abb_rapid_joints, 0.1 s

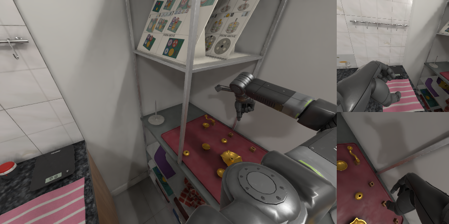R joints 80 118 -75 102 61 -93 64, 142 -712 204, -24 6 -97, 6 -100 -7, 11, tips 15 28 124, 15 65 126, 6 43 74, -10 40 66, -21 39 60. L joints 81 113 -58 125 140 -51 13, 301 318 365, 8 -70 -71, -98 10 -20, 40, tips 15 -20 124, 21 -74 125, 4 -74 125, -12 -75 122, -27 -77 109. Torso joints 323. Base. Head -47 33. Camera 58 -66 584, 56 -61 -56, -73 -68 1
T_ROB_R: MoveAbsJ [79.5,117.6,-75.3,101.6,60.9,-93.1,64.5], vmax, fine, tool0;
T_ROB_R: g_MoveTo 11.0;
T_ROB_R: Set_thumb [14.8,28.0,124.5];
T_ROB_R: Set_index [15.3,64.9,125.5];
T_ROB_R: Set_middle [6.0,43.2,73.7];
T_ROB_R: Set_ring [-10.1,40.0,66.3];
T_ROB_R: Set_little [-21.2,39.1,59.5];
T_ROB_L: MoveAbsJ [81.3,113.1,-58.1,124.6,139.6,-51.3,13.1], vmax, fine, tool0;
T_ROB_L: g_MoveTo 39.5;
T_ROB_L: Set_thumb [15.2,-19.7,124.0];
T_ROB_L: Set_index [21.0,-74.3,125.1];
T_ROB_L: Set_middle [4.1,-74.2,125.0];
T_ROB_L: Set_ring [-12.4,-74.9,121.6];
T_ROB_L: Set_little [-27.5,-76.7,108.9];
Set_torso [323.0];
Set_base [0.0,0.0,0.0];
Set_head [-46.9,33.1];

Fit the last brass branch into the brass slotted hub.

T_ROB_R: MoveAbsJ [76.4,108.8,-78.1,95.6,57.2,-96.3,75.4], vmax, fine, tool0;
T_ROB_R: g_MoveTo 10.6;
T_ROB_R: Set_thumb [15.0,28.8,124.8];
T_ROB_R: Set_index [14.7,64.8,125.8];
T_ROB_R: Set_middle [5.9,43.3,73.9];
T_ROB_R: Set_ring [-10.2,40.3,66.1];
T_ROB_R: Set_little [-20.8,39.2,59.7];
T_ROB_L: g_MoveTo 39.6;
T_ROB_L: Set_thumb [15.3,-19.5,124.1];
T_ROB_L: Set_index [21.0,-74.4,125.1];
T_ROB_L: Set_middle [4.1,-74.3,125.1];
T_ROB_L: Set_ring [-12.4,-74.6,121.6];
T_ROB_L: Set_little [-27.4,-77.3,108.9];
Set_base [0.0,-0.1,0.0];
